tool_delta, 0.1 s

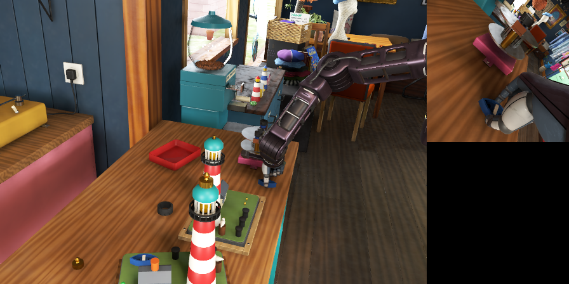R 202 637 1038, 0 100 0, 28 0 96, 10, tips 13 24 104, 13 55 105, 6 37 61, -9 34 54, -18 33 49. Base. Camera 652, 2 44 90, 100 -5 0

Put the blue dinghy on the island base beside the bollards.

R501501487500500498490t501515496i502487496m500500497r500500498l501500499 B500500500
